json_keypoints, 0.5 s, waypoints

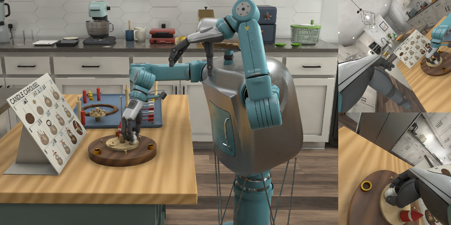R 538 23 71, 0 -1 -100, 76 65 -1, 22, tips 16 28 124, 24 64 125, 7 65 125. L 420 316 381, 23 -11 -97, -87 42 -26, 96, tips 15 12 123, 21 -106 124, 4 -106 125. Base. Camera 875 1480 626, -30 -91 -30, -95 31 0
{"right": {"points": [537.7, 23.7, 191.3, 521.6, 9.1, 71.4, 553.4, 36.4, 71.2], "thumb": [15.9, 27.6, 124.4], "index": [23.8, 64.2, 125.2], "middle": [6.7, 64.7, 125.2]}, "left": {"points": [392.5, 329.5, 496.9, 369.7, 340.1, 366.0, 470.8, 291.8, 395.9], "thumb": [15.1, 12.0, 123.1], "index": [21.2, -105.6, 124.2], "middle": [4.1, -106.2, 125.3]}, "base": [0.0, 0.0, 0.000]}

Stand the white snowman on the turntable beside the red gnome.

{"right": {"points": [537.7, 23.7, 190.6, 520.2, 7.8, 70.7, 554.7, 37.5, 70.4], "thumb": [15.9, 25.4, 124.3], "index": [23.7, 66.5, 125.2], "middle": [6.8, 66.8, 125.2]}, "left": {"points": [392.8, 329.8, 496.6, 370.0, 340.3, 365.7, 471.2, 292.1, 395.6]}, "base": [0.0, -0.1, 0.000]}
